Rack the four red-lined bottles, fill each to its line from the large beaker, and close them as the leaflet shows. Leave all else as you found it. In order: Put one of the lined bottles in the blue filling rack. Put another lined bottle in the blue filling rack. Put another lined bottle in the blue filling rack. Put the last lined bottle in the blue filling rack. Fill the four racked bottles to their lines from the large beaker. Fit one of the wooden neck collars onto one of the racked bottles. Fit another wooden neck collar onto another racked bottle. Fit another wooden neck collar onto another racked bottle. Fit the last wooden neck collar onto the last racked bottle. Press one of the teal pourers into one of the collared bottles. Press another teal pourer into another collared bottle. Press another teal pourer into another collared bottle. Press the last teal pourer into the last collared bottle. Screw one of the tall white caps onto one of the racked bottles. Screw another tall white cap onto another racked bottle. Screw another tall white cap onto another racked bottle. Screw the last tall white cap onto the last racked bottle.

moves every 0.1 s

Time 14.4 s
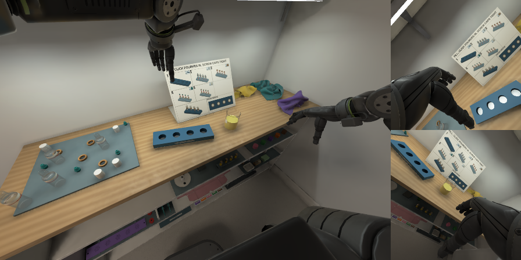C544 R591578328500600500467500594081t513490603i518589604m503590605r489590602l476588586e623568245 L479539356500600500533500406081t513510603i518411604m503410605r489410602l476412586e445499269 E481544

R499499499 L499499498
R499498499 L499500498
R499496499
R499493498e500494500 Le500495501
R500489498e500489499 Le499491502
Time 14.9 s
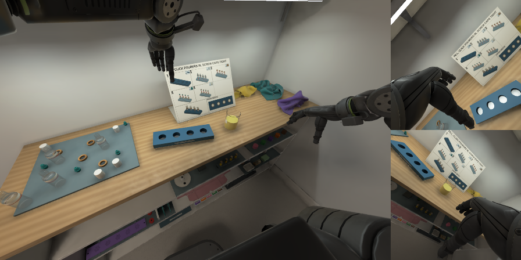C544 R591577328500600500467500594081t513490603i518589604m503590605r489590602l476588586e623568245 L479539356500600500533500406081t513510603i518411604m503410605r489410602l476412586e445499269 E481544

R500485498e500484499 Le499486502
R500481498e500481499 Le498484503
R499478499e500478500 Le498481503
R499475499e500475500 Le498479504
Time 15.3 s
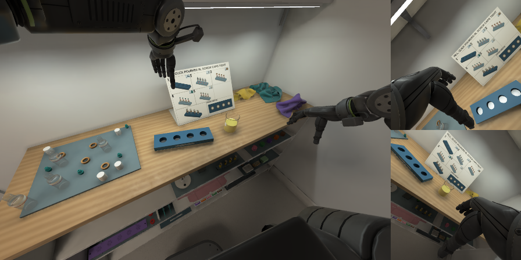C544 R591577328500600500467500594081t513490603i518589604m503590605r489590602l476588586e623569245 L479545356500600500533500406081t513510603i518411604m503410605r489410602l476412586e445500270 E481544

R499473499e500473500 L499500499e499477504
R499471499e500472500 Le499476505
R499470498e500471500 Le500476505
R499469498e500470500 Le500476505
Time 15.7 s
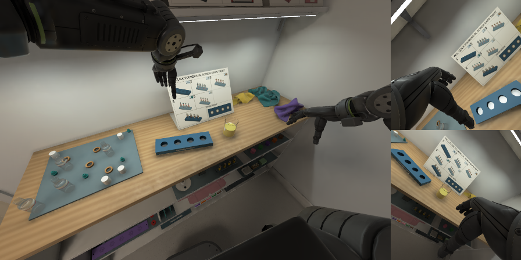C544 R591578328500600500467500594081t513490603i518589604m503590605r489590602l476588586e623569245 L479554356500600500533500406081t513510603i518411604m503410605r489410602l476412586e444502271 E481544

R499469498e500470500 Le501477506
R499469499e500470500 Le501477506
R500471499e500471500 Le502477506
R500472499e500472500 Le502479506
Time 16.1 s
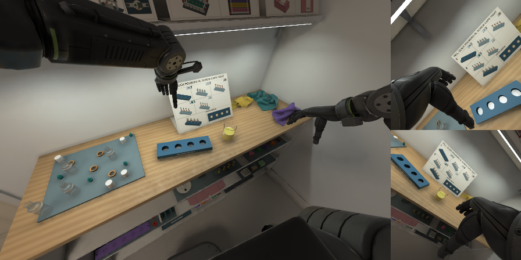C544 R591578328500600500467500594081t513490603i518589604m503590605r489590602l476588586e623569245 L479563356500600500533500406081t513510603i518411604m503410605r489410602l476412586e444503272 E481544

R500475498e500475500 Le502481505
R499477498e500478500 L499499498e502484505
R499481498e500482500 Le502487504
R499484499e500485501 Le502490504
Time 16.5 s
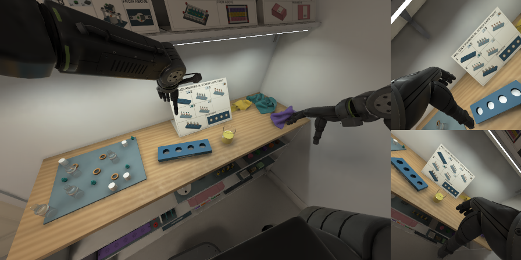C544 R591578328500600500467500594081t513490603i518589604m503590605r489590602l476588586e623568245 L479570356500600500533500406081t513510603i518411604m503410605r489410602l476412586e444504274 E481544

R499489499e500489501 L499498498
R499493499
hold
hold
hold
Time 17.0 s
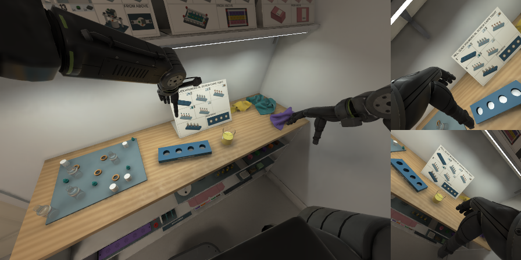C544 R591578328500600500467500594081t513490603i518589604m503590605r489590602l476588586e623568245 L479572356500600500533500406081t513510603i518411604m503410605r489410602l476412586e445504274 E481544

B500499497
B502495485
B504488466
B506482450
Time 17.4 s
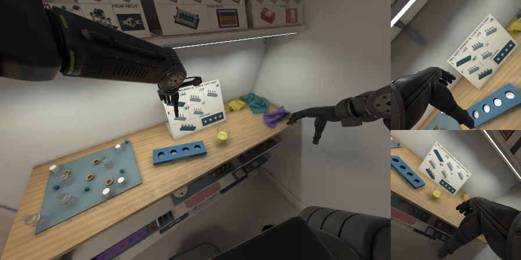C544 R592577329501600500467500594081t513490603i518589604m503590605r489590602l476588586e624568247 L480572356500600500533500406081t513510603i518411604m503410605r489410602l476412586e445505273 E481544

B507480442
B507481445
B505485456
B503491475
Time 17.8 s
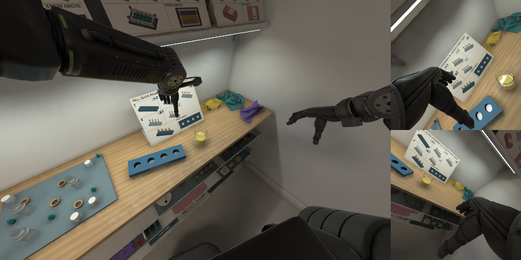C544 R590578328500600500467500594081t513490603i518589604m503590605r489590602l476588586e621568245 L479572356499600500533500406081t513510603i518411604m503410605r489410602l476412586e442504272 E481544

hold
hold
hold
R501500500
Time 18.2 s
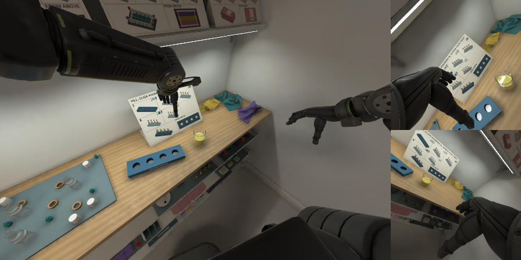C544 R591577328500600500467500594081t513490603i518589604m503590605r489590602l476588586e624568245 L479572356500600500533500406081t513510603i518411604m503410605r489410602l476412586e445504275 E481544

hold
hold
hold
hold
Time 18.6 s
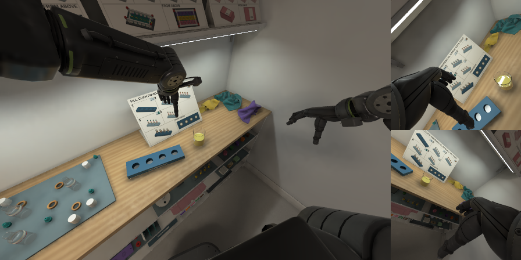C544 R591578328500600500467500594081t513490603i518589604m503590605r489590602l476588586e623568245 L479572356500600500533500406081t513510603i518411604m503410605r489410602l476412586e444504274 E481544

R498498498
hold
hold
hold
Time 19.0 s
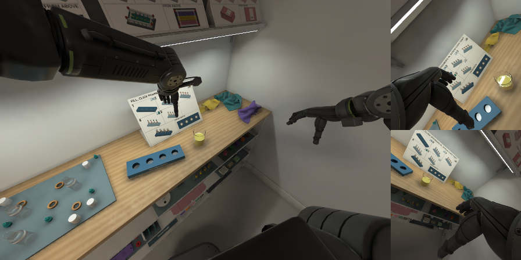C544 R591578328500600500467500594081t513490603i518589604m503590605r489590602l476588586e623568245 L479572356500600500533500406081t513510603i518411604m503410605r489410602l476412586e445504274 E481544

hold
hold
E509501
E533505
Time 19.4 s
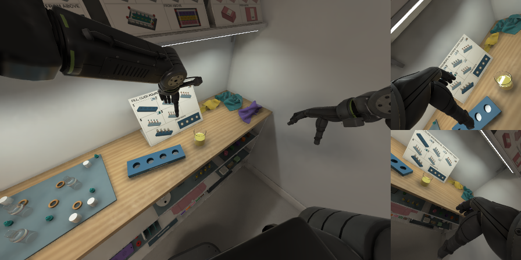C544 R592578327500600500468500595081t513490603i518589604m503590605r489590602l476588586e623568243 L481572357500600500532500405081t513510603i518411604m503410605r489410602l476412586e445504275 E481544

E567510
E601516
E626519
E637521
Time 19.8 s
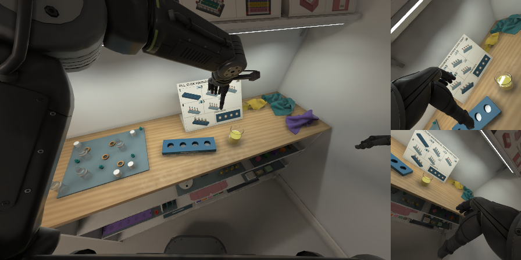C547 R619577292500600500501500600081t513490603i518589604m503590605r489590602l476588586e621567203 L523571356500600500499500400081t513510603i518411604m503410605r489410602l476412586e463503291 E500547

E632520
E610517
E576512
hold
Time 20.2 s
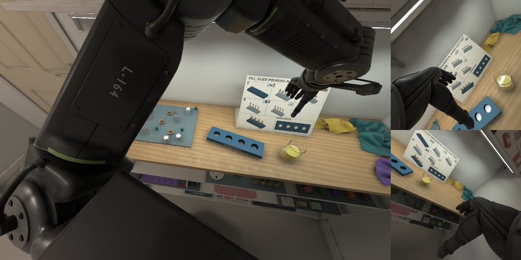C551 R635575229500600500548500588081t513490603i518589604m503590605r489590602l476588586e595565150 L581569331500600500452500412081t513510603i518411604m503410605r489410602l476412586e497502302 E529551

hold
hold
hold
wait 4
Li501500500r500509501l500502501
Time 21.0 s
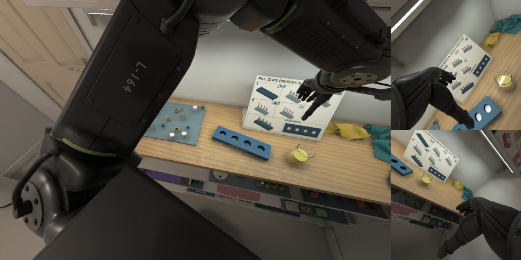C552 R635575221500600500553500585081t513490603i518589604m503590605r489590602l476588586e589565144 L587569326500600500447500415081t513510603i518411604m503410605r489410602l476412586e501502302 E532552

Lm501500500r500536496l502520506
Li502500500m502500500r502553473l505545497
Lr502543457l506551473
Lr502519463l503531461
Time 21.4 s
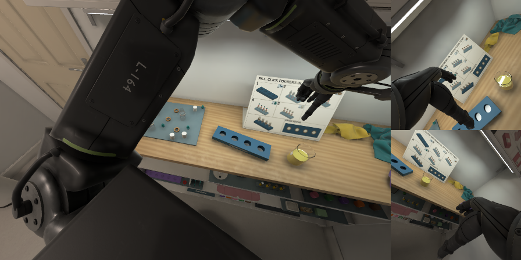C552 R635575221500600500553500585081t513490603i518589604m503590605r489590602l476588586e589565144 L587569326500600500447500415081t513510603i520411604m505410605r491466569l482465573e501502302 E532552

Ll502510471
Ll500500487
Li500501500r500500496l501500495
L494500502t500494501i500509501m500506500
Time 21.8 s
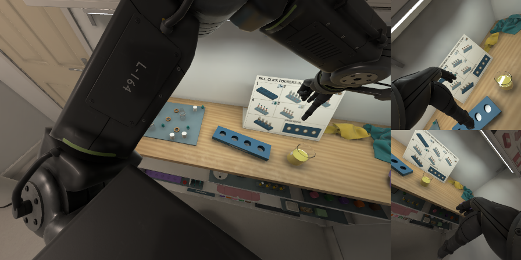C552 R635575221500600500553500585081t513490603i518589604m503590605r489590602l476588586e589565144 L587569326500600500447500415081t513510603i520412605m505411605r491467557l482468551e501502302 E532552

L487502506t500489501i500514501m500512500e491502512
L477505512t500488501i500514500m500512500e481504523
L468508518t500488500i500505500m500512500e472507532
L460511524t500495500i500505500m500505500e464510538
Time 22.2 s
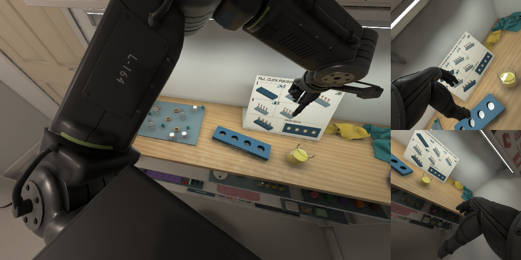C552 R634575221500600500553500585081t513490603i518589604m503590605r489590602l476588586e589565144 L581571330500600500447500416057t513496605i520426605m505426605r491467556l482467550e496502308 E532552

L455512527t500495500i500503500m500505500e458514541
L452513529t500494500i500504500m500502500r500500499e454518542
L451513529t501483499i500508500m500507499r500500498l500500498e453520539
L454513527t500496500i500502500m500502500r500500499l500499500
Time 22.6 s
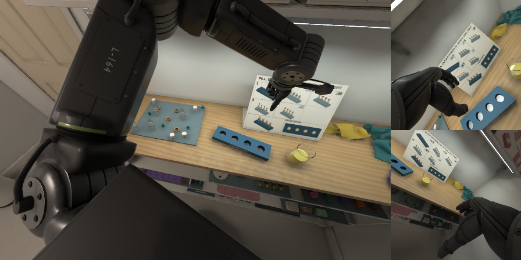C552 R635575221500600500553500585081t513490603i518589604m503590605r489590602l476588586e589565144 L567575339500600500447500416040t513485604i520433605m505431605r492467555l482467549e483506320 E532552

L458511524t500504500i500498500
L466510519t499508500m500498500l500500501
L474507514
L482505509m500499500
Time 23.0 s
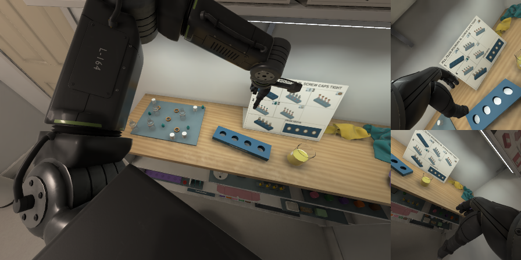C552 R635575221500600500553500585081t513490603i518589604m503590605r489590602l476588586e589565144 L557578345500600500447500416049t513492604i520430605m505430605r492467555l482467550e473509326 E532552

hold
hold
hold
L498499500
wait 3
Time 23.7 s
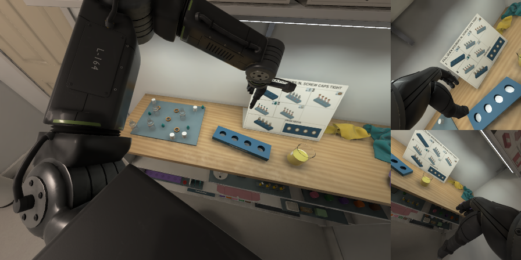C552 R635575221500600500553500585081t513490603i518589604m503590605r489590602l476588586e589565144 L555578346500600500447500415050t512492604i520430605m505429605r492467555l482467550e470510327 E532552

L498499500
L497498500
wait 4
L499500499
L501502497499502499500
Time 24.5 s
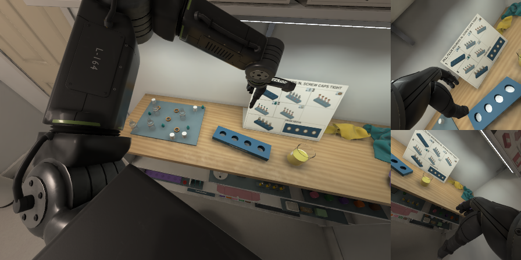C552 R635575221500600500553500585081t513490603i518589604m503590605r489590602l476588586e589565144 L555578346500600500447500415050t512492604i520430605m505429605r492467555l482467550e470510326 E532552

L504505494497505499500e500512507
L508509491494509498500e498523514
L511512489492512497500e495535520
L512514489490515495500e493545523
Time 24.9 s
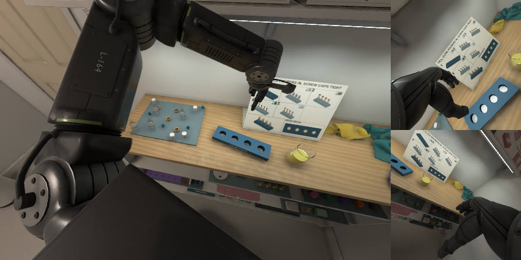C552 R635575221500600500553500585081t513490603i518589604m503590605r489590602l476588586e589565144 L558580343501600496441497420050t512492604i520430605m505429605r492467555l482467550e469515330 E532552

L511515492489516492500e487557525
L507515499488516490500e481568525
L500516510489515488500e476575522
L490519524491513487500e470581517
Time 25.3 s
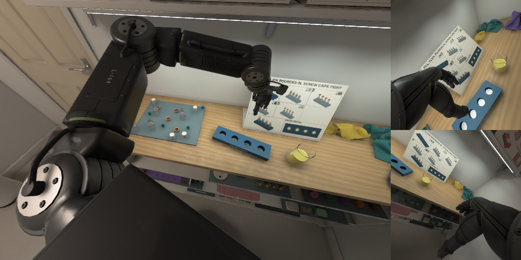C552 R635575221500600500553500585081t513490603i518589604m503590605r489590602l476588586e589565144 L561585341507598483427494432050t512492604i520430605m505429605r492467555l482467550e465533337 E532552

Re500500499 L477524538494509487500e462582508
L462530552497505488500e455582501
L445537563500501490500e449580492
L428543569503498494500e444572484
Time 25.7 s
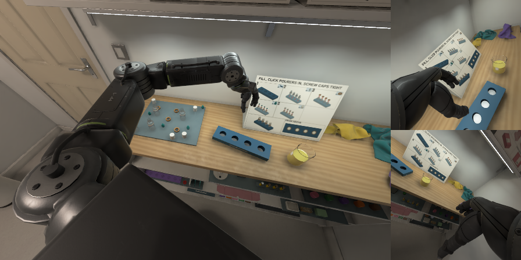C552 R635575221500600500553500585081t513490603i518589604m503590605r489590602l476588586e589565144 L554592354518596477421500438050t512492604i520430605m505429605r492467555l482467550e453558339 E532552

L411549572506495498500e442562478
L398551569508493502500e441551473
L390550563510493506500e442540470
L388546554511493509500e446529469
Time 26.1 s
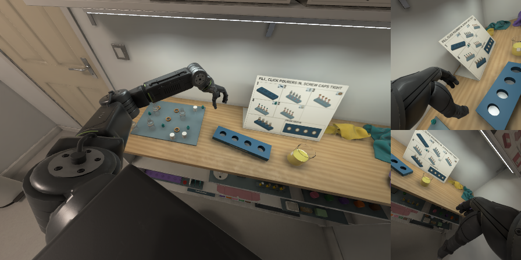C552 R635575221500600500553500585081t513490603i518589604m503590605r489590602l476588586e589565143 L526607376520597484425504434050t512492604i520430605m505429605r492467555l482467550e435575332 E532552

L391539545511494512500e451519470
L399531535510495513500e459512473
L412523526509497513500e466506478
L428516519507498512500e474503482
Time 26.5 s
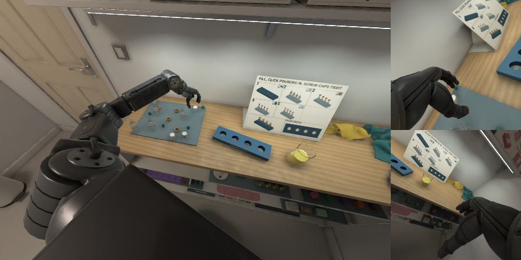C552 R635575221500600500553500585081t513490603i518589604m503590605r489590602l476588586e590565143 L495618389509599495428503430050t512492604i520430605m505429605r492467555l482467550e421580323 E532552

L448510512505499509500e482500488
L467505507503499506500e489500492
hold
hold
